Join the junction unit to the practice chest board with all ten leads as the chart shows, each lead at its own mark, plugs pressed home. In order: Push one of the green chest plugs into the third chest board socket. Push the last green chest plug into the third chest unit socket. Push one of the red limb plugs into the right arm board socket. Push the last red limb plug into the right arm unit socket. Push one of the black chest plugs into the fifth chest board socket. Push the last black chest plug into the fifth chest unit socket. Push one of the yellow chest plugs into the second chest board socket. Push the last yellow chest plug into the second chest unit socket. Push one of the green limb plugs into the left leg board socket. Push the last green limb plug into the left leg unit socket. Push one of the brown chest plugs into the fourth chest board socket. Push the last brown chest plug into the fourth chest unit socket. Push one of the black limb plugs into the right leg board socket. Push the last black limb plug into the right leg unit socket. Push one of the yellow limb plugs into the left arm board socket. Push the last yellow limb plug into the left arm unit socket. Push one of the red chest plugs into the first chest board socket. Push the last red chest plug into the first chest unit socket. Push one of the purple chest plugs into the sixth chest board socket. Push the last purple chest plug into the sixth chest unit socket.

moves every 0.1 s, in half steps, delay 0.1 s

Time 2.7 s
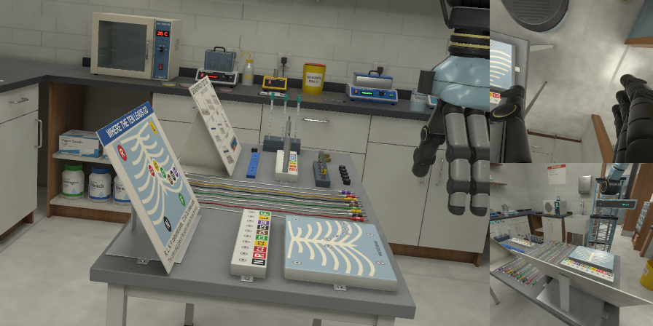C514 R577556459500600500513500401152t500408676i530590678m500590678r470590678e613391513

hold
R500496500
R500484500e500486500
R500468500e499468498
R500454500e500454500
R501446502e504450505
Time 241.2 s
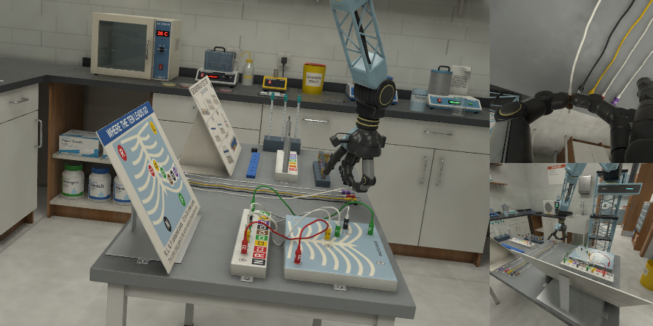C514 R586614655496599513467487593003t500484658i530610668m500510661r470612667e550453589

R499490496498498501500t500514492i500494503r500493505
R499480488496496505500t500514491i500497502m500478485r500492505
R496460478495492511500t500515491i500497501m500477484
R493444463493488518500e500460483
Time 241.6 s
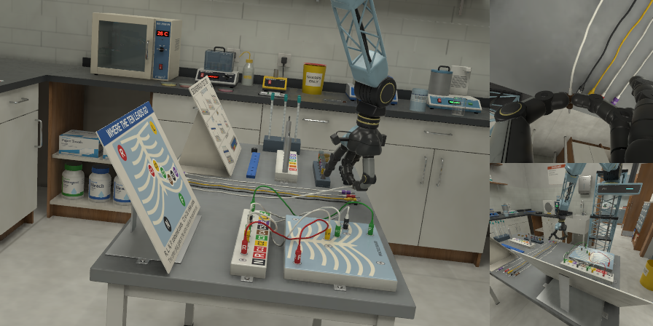C514 R586612654495599511466488593003t500484658i530603672m500510661r470606671e550451589

R488430439490482527500t500515490i500497502m500476483r500497501e503450488
R483430416483476535500t500516490i500498501m500475483r500496502e507454500
R478452392477470544500i500497502m500475482r500496502e508480521
R471482372471466548500t500516489i500497501m500474481r500495502e508518541
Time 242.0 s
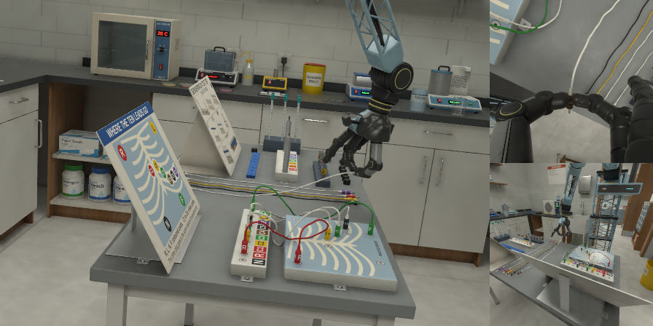C514 R583599643478597504457487589002t500484658i530600674m500510661r470601673e551442586

R469500362468464551500e508542559
R466504362464464549500t500517489i500497501m500473480r500496502e508556559
R467506360463466547500e506564552
R466506359462468543500e508574541
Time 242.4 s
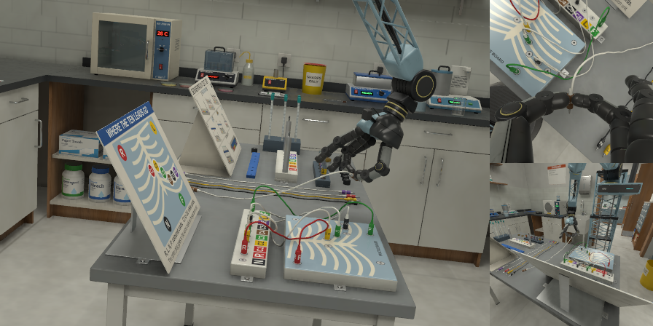C514 R576597616451584477440487579002t500485658i530596675m500510661r470596675e552447593

R467508366464470539500e504574526
R469512376466474532500e499570513
R475526402473480524500
R481538427480486517500
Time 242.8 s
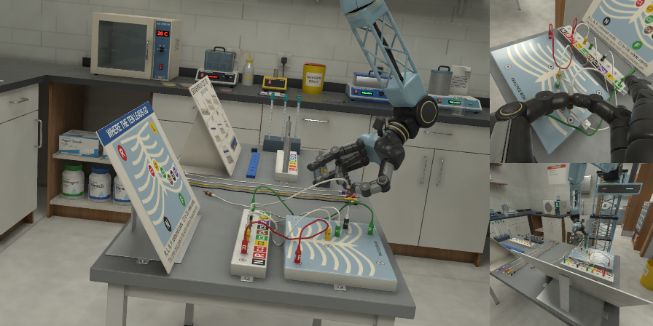C514 R569598589440561449428487569002t500485658i530595676m500510661r470595676e552460597

R490538455487492509500
R493526473494494505500
R498514487
hold
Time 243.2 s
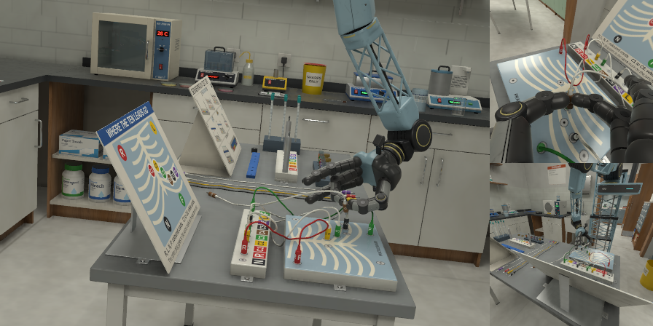C514 R566604578439551439425487565002t500485658i530595676m500510661r470595676e553470597

hold
hold
hold
R505512504
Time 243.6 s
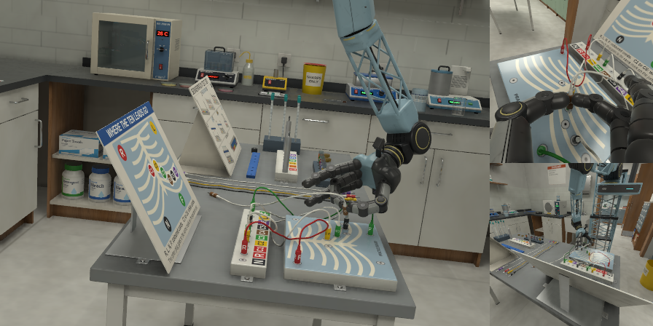C514 R566605577439551439424487564002t500485658i530595676m500510661r470595676e553471597

R509526509
R510538510
R508540507e508542507
R505532504e506536501
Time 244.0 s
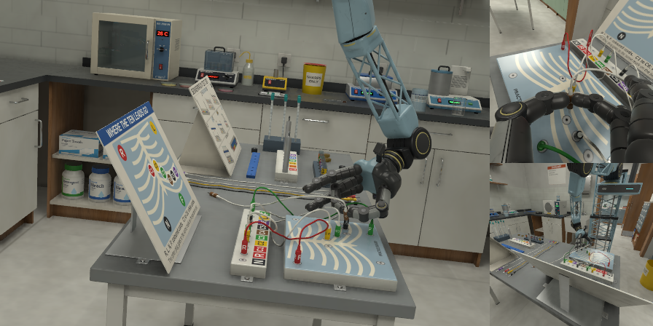C514 R568609578440551439424487564002t500485658i530595676m500510661r470595676e554475599

R503522500
R500514500
R500512500
R501508502
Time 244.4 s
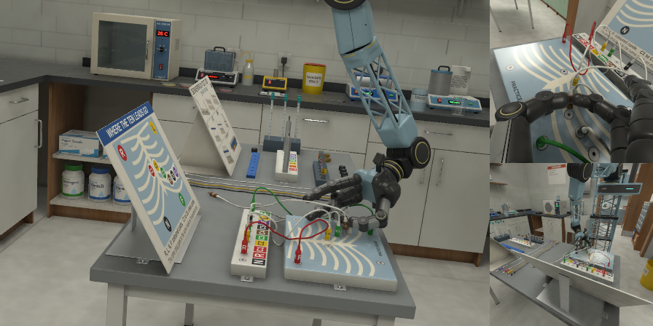C514 R568615579440551438424487564002t500485658i530595676m500510661r470595676e554481599

R502506503
R505504506
R507504510
R509502513m500472480
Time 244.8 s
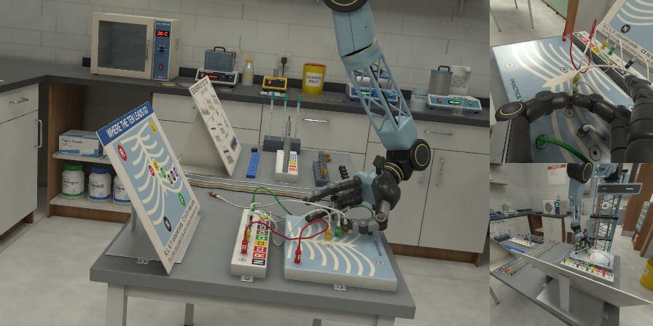C514 R569616579439551439424487564002t500485658i530595676m500510661r470595676e555482599

R511502515
R512502516
R513504518t500518488m500471479
R513506518
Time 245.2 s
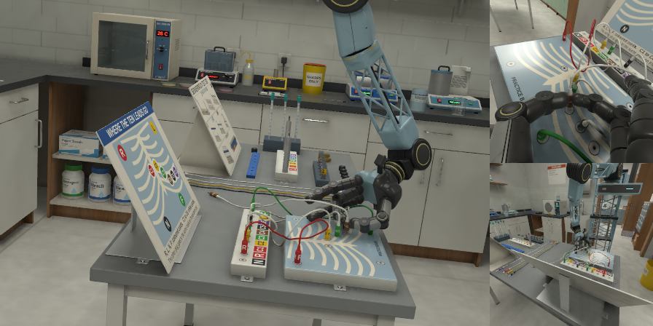C514 R570615580439550438424487564002t500485658i530595676m500510661r470595676e555482601

R512506516
hold
hold
hold
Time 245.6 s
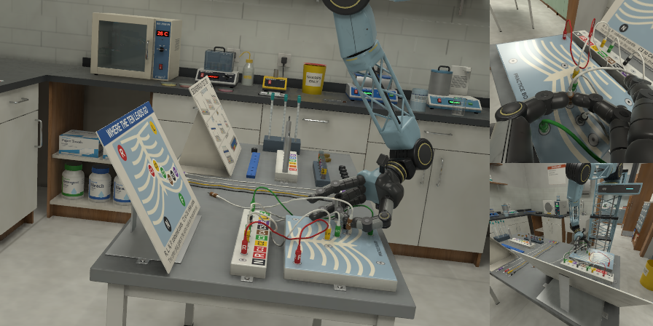C514 R571615582439550438424487564003t500484659i530595676m500511662r470595676e556483602

hold
R500504500
R498504497
R498506497
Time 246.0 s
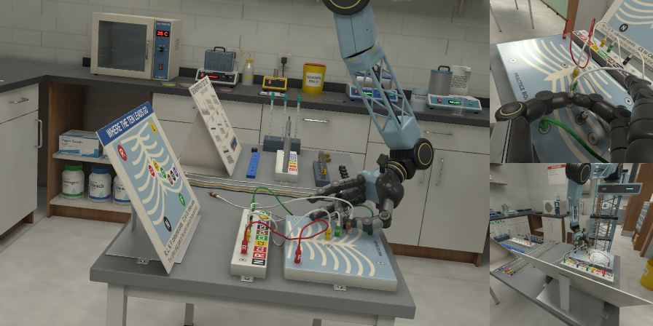C514 R571615582439550438424487564003t500484659i530595676m500511662r470595676e556483602

R499510498
R498512501
R498512504
R498514507
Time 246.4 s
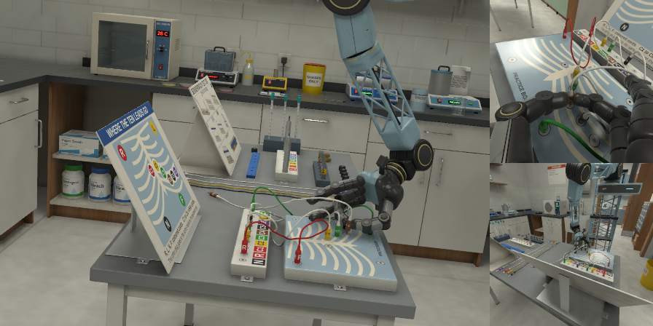C514 R571616582439550439424486564003t500484659i530595676m500511662r470596676e556483602

R498516507
R498514507498502497500
hold
hold
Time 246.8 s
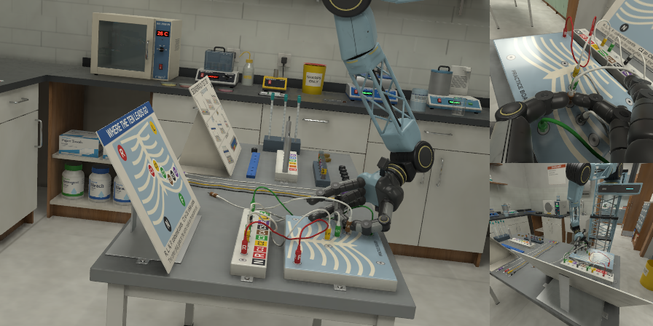C514 R571617582438550439425484564003t500484659i530595676m500511662r470596676e556484602

hold
Rt500517489i500502499m500473480r500501499
Rt500509494i500513493m500486489r500508496
Rt500499499i500525485m500502496r500516491
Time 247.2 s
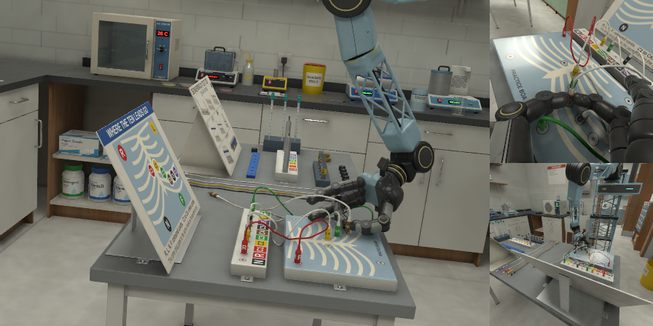C514 R571617582438550439425484564003t500484659i530596675m500510662r470597675e556484602

R498510504t500495500i500521487m500508498r500524484
Rt500494500i500515489m500509499r500522484
Rt500495500i500509493r500517487
Rt500498500m500503501r500511490
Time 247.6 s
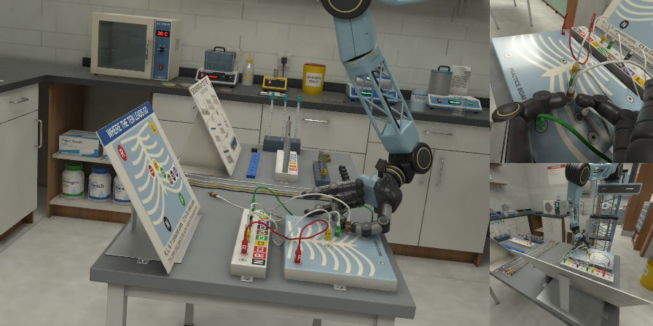C514 R571618583439551439425486564014t500480658i530620661m500518660r470621660e556485603

Rr500503498
Rm500499500r500499501
hold
Rr500498502
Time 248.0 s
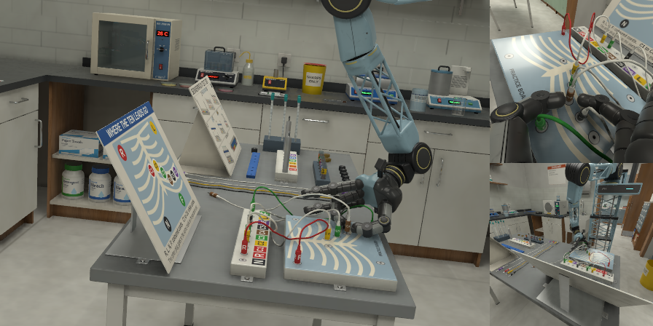C514 R571618583439551439425487565017t500479658i530625657m500519660r470626655e556485603

hold
R499494498503500498500
R498482497509500491500
R496472495514500485500
R497468492514502482500e474436444
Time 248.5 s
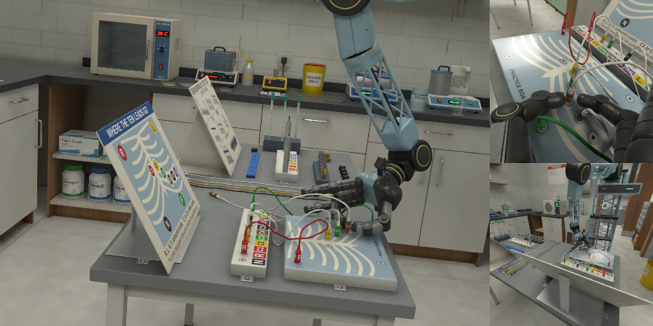C514 R571617583440553440424488564016t500479658i530625657m500519660r470625656e555482601

R496476495512502486500e479448451
R498488497e491472477
R500498500e498494494
Re500500500
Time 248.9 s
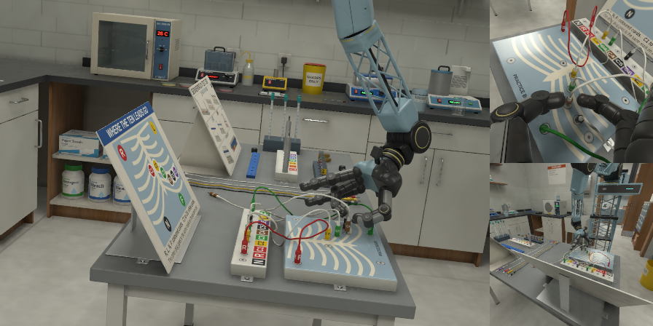C514 R570613582445563446424489564016t500479658i530625657m500519660r470625657e551472593

hold
hold
hold
Rt500504500m500497500
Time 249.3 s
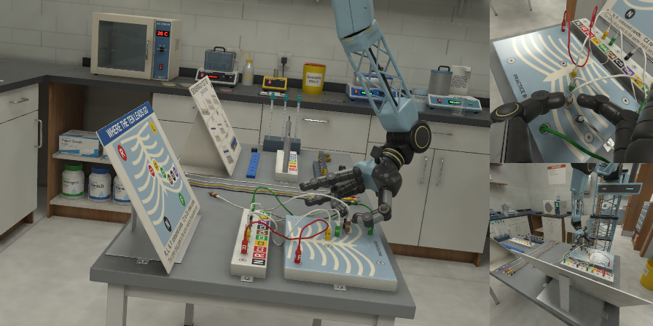C514 R570613582445563445424489564016t500479658i530625657m500519660r470625657e551472593

Rt500505500m500495500
Rt500505500m500495500
Rt500504500m500495500
Rt500504500m500495500
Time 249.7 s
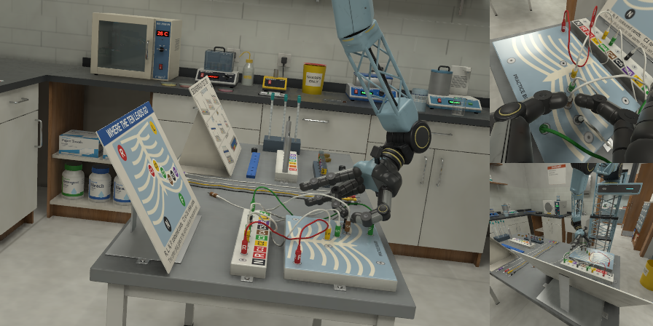C514 R570613582445563445424489564008t500483658i530625657m500515660r470625657e551472593

Rt500504500m500495500
Rt500499500m500498500
Rt500506496i500497502m500489494r500497503
Rt500513492i500494505m500480487r500493506
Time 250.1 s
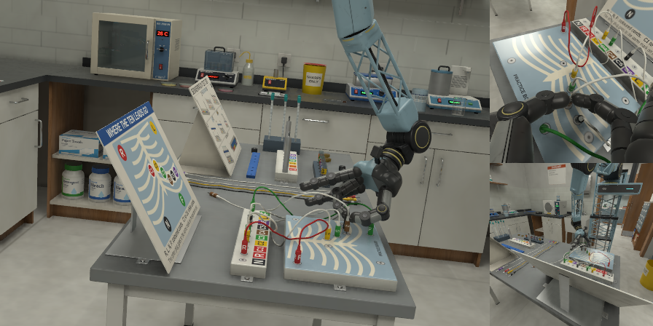C514 R570612582445563445424489564003t500485659i530625657m500511661r470625657e551472593

Rt500518488i500493506m500473481r500493506
R498502501i500492506r500492506
R497506500t500519487i500492506r500492506
R497512500i500492506r500492506
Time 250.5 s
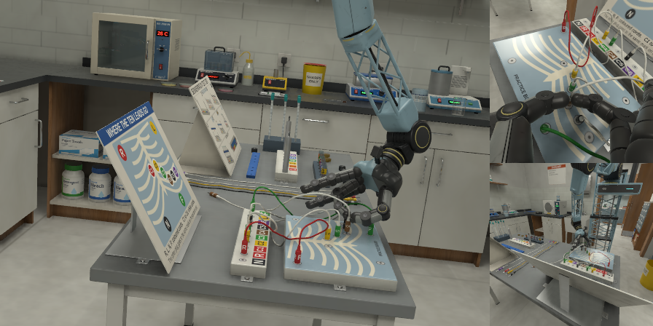C514 R570612582445563445424490564001t500485659i530618663m500509660r470618663e551472593

R497516500i500492505r500492505
R496518501i500492505r500492505
R494520499i500492505r500492505
R496520501i500492505r500492505
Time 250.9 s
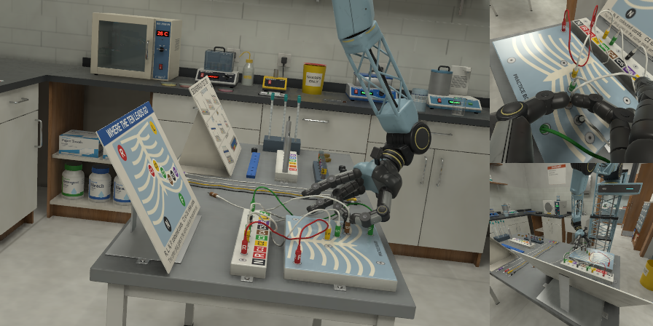C514 R570613582445563445424490564002t500485659i530607670m500510660r470607670e551472593

R498518501i500492504m500473481r500493504
R498512501
R500512503
Ri500496501
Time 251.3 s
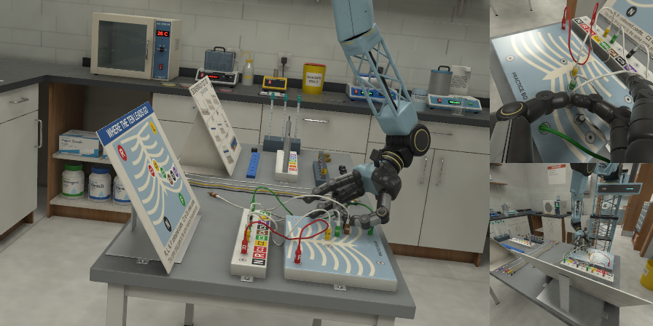C514 R570615582445563445424490564002t500485659i530598675m500510660r470600675e552474594

hold
hold
R498506501t500517488i500503499m500476483r500501499
R498500501t500509493i500512494m500488491r500512493
R500492500t500499497i500522488m500503498r500520487
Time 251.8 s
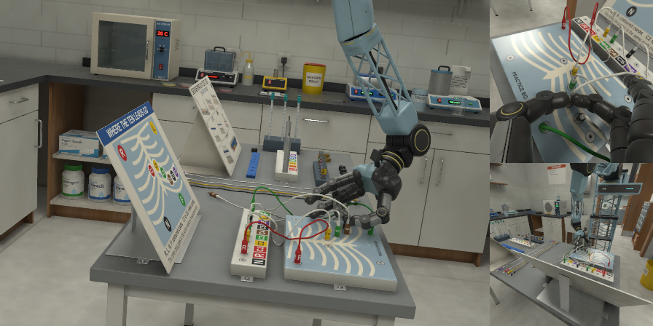C514 R570615582445563445424490564002t500485659i530595676m500510660r470599675e552474594

R502480503t500495499i500521487m500509500r500521485
R511464512t500494499i500516489m500511501
R518458521t500495501i500511491m500508502r500509493
R526462533t500498500m500503501e502482513
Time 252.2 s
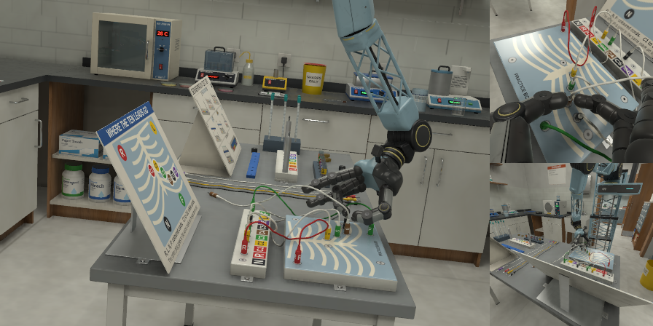C514 R571611583445563445424489564011t500481658i530617663m500516659r470620661e552470594

R534470540e507494522
R529480533
R519488523
R508498511
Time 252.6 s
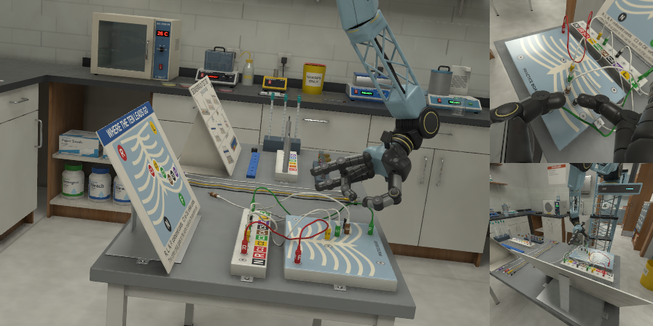C514 R577604590445563446424489564017t500479658i530624657m500519660r470625657e553467598

hold
hold
hold
R494492505502496496500t500497500m500503500
R485482511504492495500t500496500
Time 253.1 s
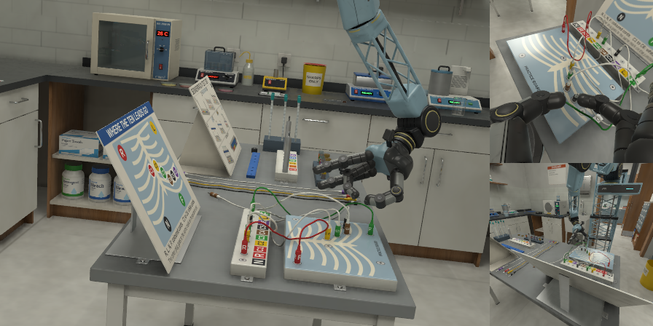C514 R578604592445563445424489564017t500479658i530624657m500519660r470625657e553468600

R469466522510486493500
R456456532516480491500
R431446548522470486500e482406411
R412446562528462484500e485412395
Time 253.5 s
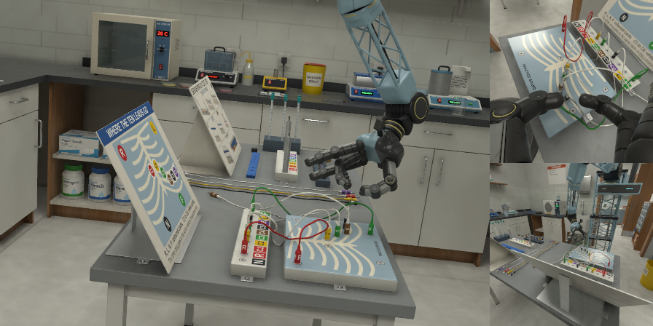C514 R573598596453569445418489557023t500476657i530624657m500522660r470625657e551457592

R392460576534458485500e488438392
R382480586538454487500e490472401
R376494591542454489500
R374498589541454492500
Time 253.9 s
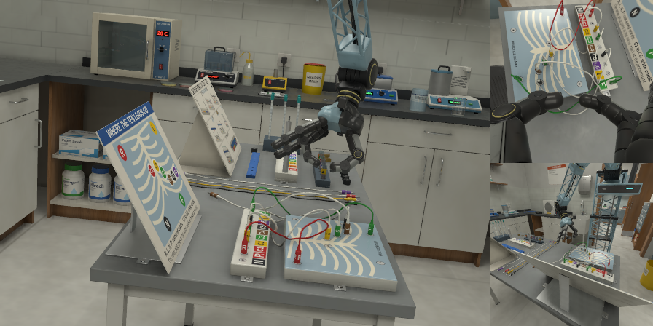C514 R554590610475583451405489529023t500476657i530624657m500522660r470625657e548445573

R376500588540456498500
R377500590540458501500
R380500590539460506500e495548469
R379500588538460507500e497548482
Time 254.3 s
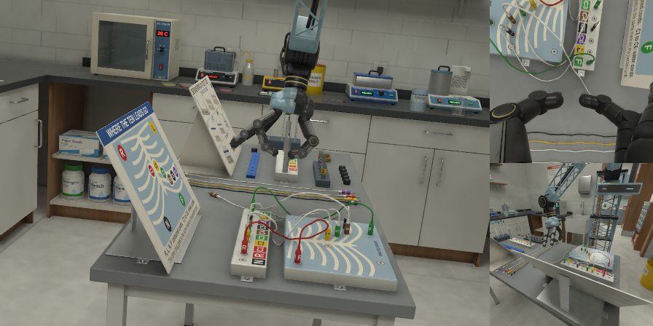C514 R529590629491595469401490496023t500476657i530624657m500522660r470625657e547450564

R387506583534464510500e497552502
R395514579530470510500
R418528565521476509500
R440540546516484508500
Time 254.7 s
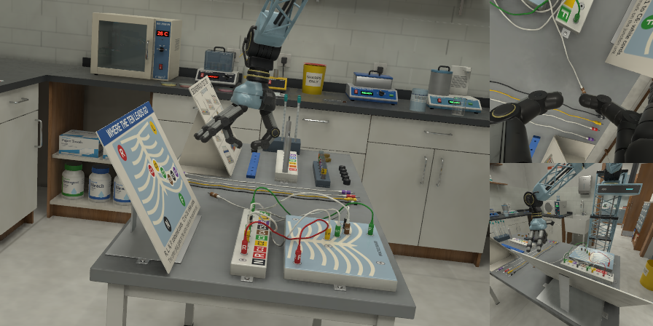C514 R506591646493599488406489468023t500476657i530624657m500522660r470625657e546460564

R462538530510490507500
R476526518
hold
R497506502
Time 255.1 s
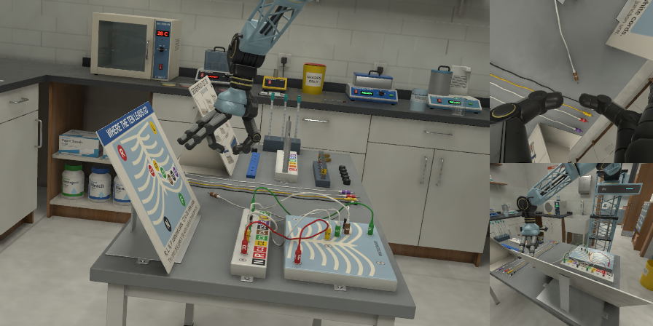C514 R497597653490599495409489460023t500476657i530624657m500522660r470625657e547468569

R500500500501500502500
hold
hold
R499510498
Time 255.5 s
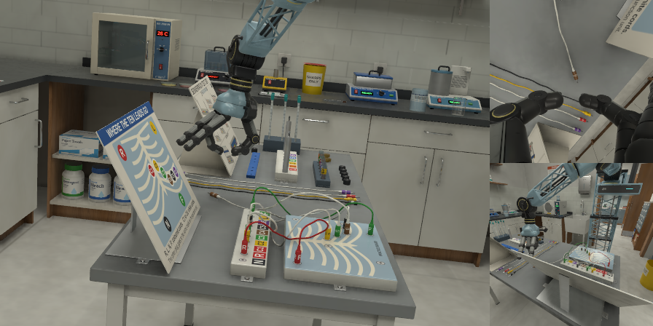C514 R497598653489599495409488460023t500476657i530624657m500522660r470625657e547469569

R495522496
R490542493
R485560489
R482580486
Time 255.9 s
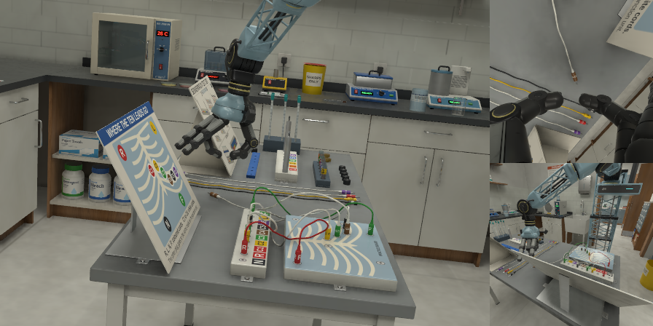C514 R495602653489599495409489459023t500476657i530624657m500522660r470625657e547472569

R481590484
R487586489
R494570495
R499548498
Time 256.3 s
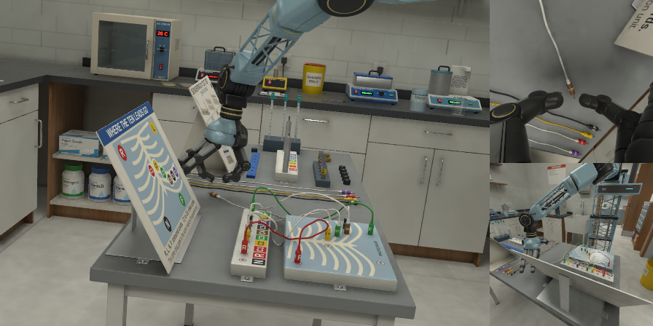C514 R492619650490599495409489460023t500476657i530624657m500522660r470625657e549485573

R499534498
R499522498
R500518500
hold
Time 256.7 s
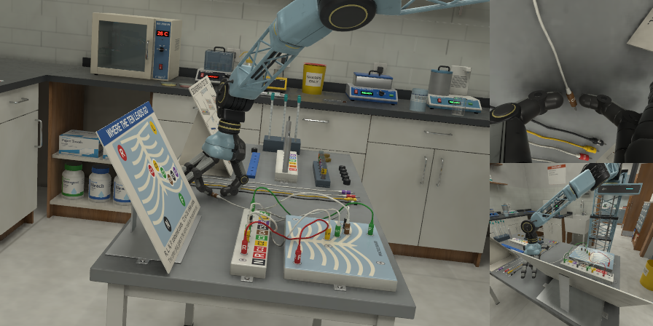C514 R492627650490599495409489459023t500476657i530624657m500522660r470625657e551491575

hold
hold
R498502497t500504502m500496500
R496502495t500505502m500495500
Rt500505501m500495500
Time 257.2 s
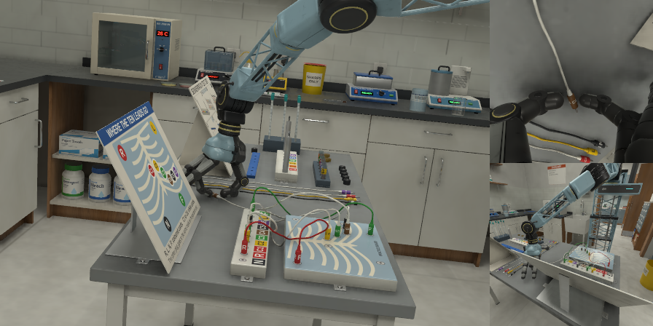C514 R492628650490599496409489460021t500477657i530624657m500521660r470625657e551492575

Rt500504501m500495500
Rm500495500
Rt500502501m500495500
Rt500503500m500494499
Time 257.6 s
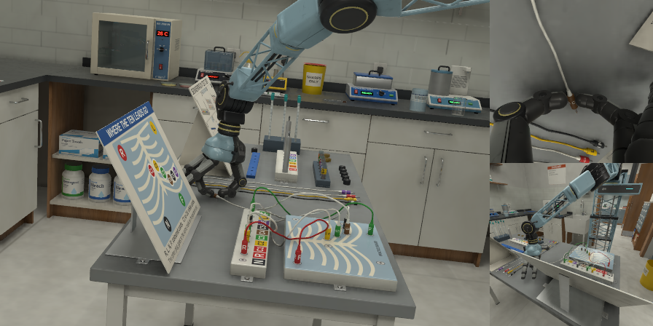C514 R492628650490599496409489460010t500482657i530624657m500515660r470625657e551492575

Rt500501499i500499501m500495497r500499501
Ri500497503r500497503
Rt500503499i500495504m500494497r500496503
R499502498i500495504m500495498
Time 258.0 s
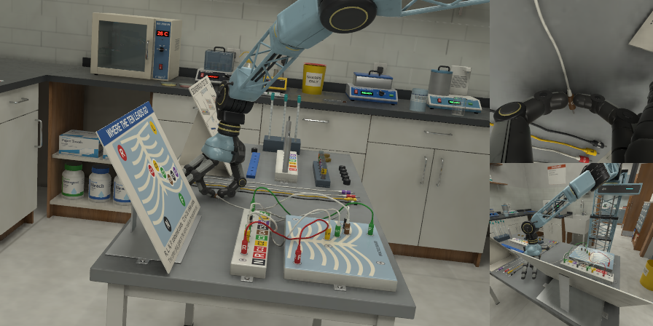C514 R491628650490599496409489459006t500483657i530624658m500512660r470624657e551492575

Ri500496503r500498502
R499498498i500498502r500497503
R499492498
R499482498r500499500
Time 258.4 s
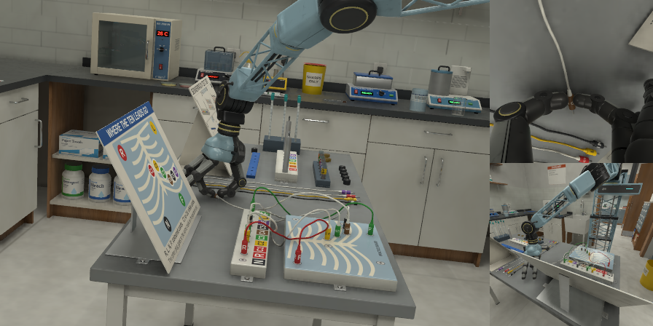C514 R491628649490599495409489459006t500483657i530618662m500512660r470621660e551491575

R500472500t500503499i500499501
R500456500i500499501m500495498
R500446500t500504498m500494498r500503498
R500448500t500505498m500493497
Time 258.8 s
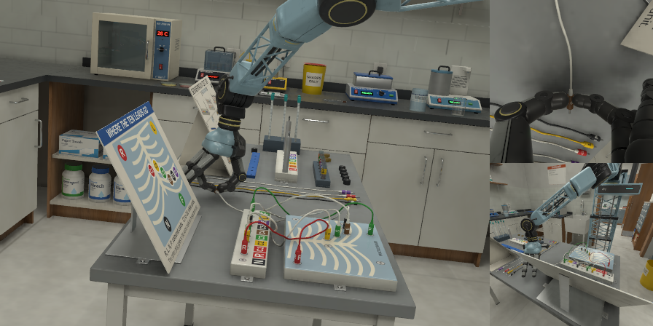C514 R491623649489599495409488459004t500484658i530618663m500511660r470615665e550487573

R503460500t500505497i500501499m500492496r500503497
R500478500t500506497m500491496
Ri500499500m500490495r500501499
Rt500507496i500497502m500489494
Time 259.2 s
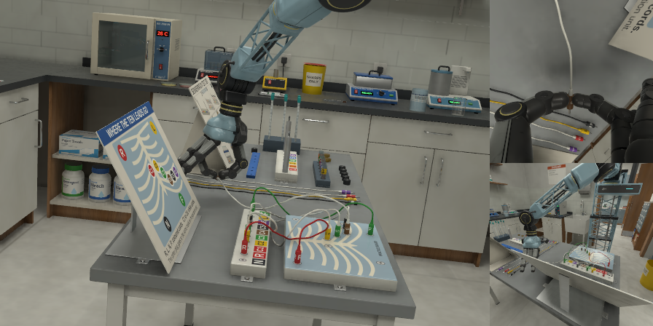C514 R491614649489599495409488460004t500484658i530618663m500511660r470615666e548481571

Rt500508496i500495503m500488494
Ri500494504m500488493r500503497
Rt500509495m500487493r500503498e501490504
Ri500496503m500486492e500470520
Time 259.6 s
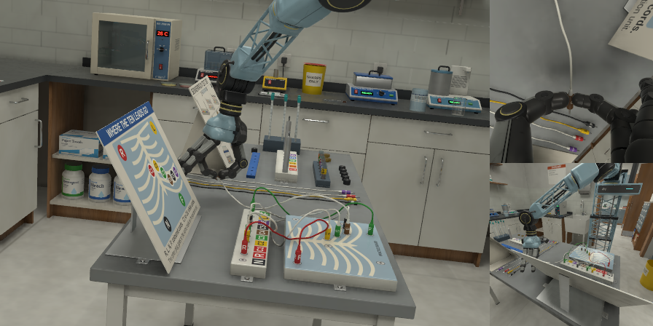C514 R491614649489599495409488460003t500484658i530613666m500511661r470613666e548481571

Re499458536
R498498501t500510494i500498502m500485491r500501499e501452542
Ri500498501m500484490e502456543
R500496500e503458545
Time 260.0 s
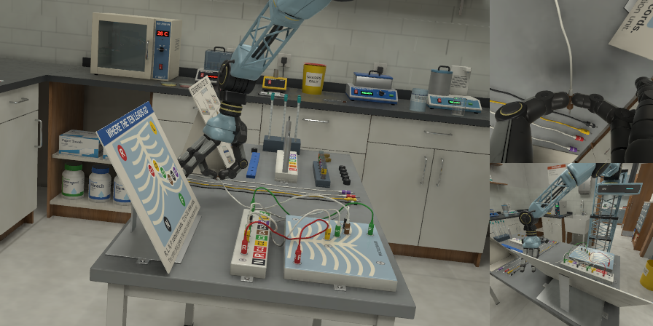C514 R491615649489599495409488460003t500485658i530609669m500511661r470615666e548474577

R500496500t500511493i500498501m500483489r500501499e506458542
Rt500512493i500498501m500482489e509460546
Re510466547
R497496500t500513492i500497502m500481488r500503498e511466549
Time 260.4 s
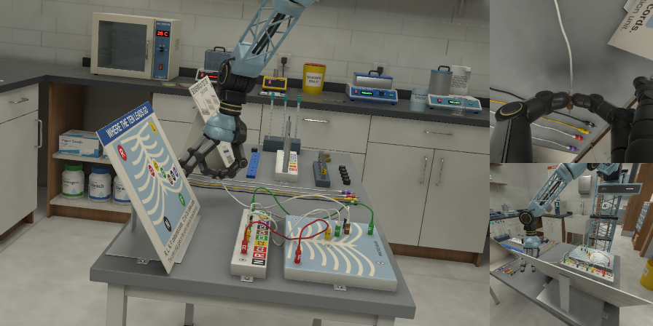C514 R492615649490599495409489460003t500485658i530607670m500511661r470610669e549466586

R498498501500500500500i500497502m500480487r500503498
Re511472546
Rt500514491i500497501m500478486r500501499e517474550
Re517476554
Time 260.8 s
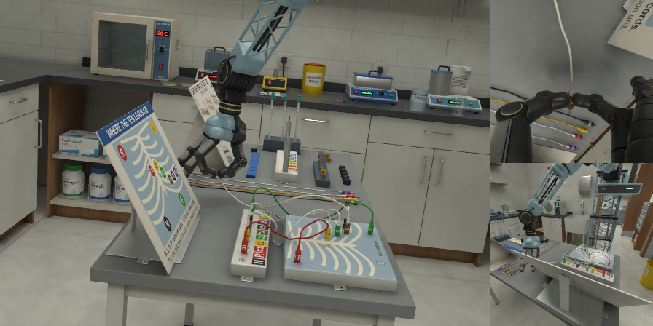C514 R491614649490599496409489459003t500485658i530604672m500511661r470612667e551461594

Rt500515490i500498501m500477484r500499501e516482543
R499498498i500498501r500497502e516484543
Rm500476483r500496503e518486541
R500496503t500516489i500497501m500475483r500497502e517488540
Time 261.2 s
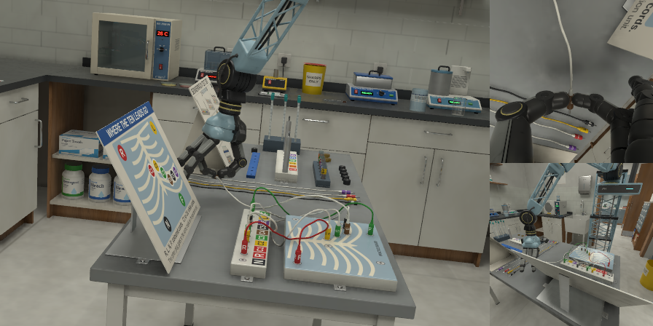C514 R491615649490599496409489459003t500485658i530601673m500511661r470611668e554457604

Re517490537
Ri500498501m500474482r500499500
Rt500517488i500498501m500473481
hold
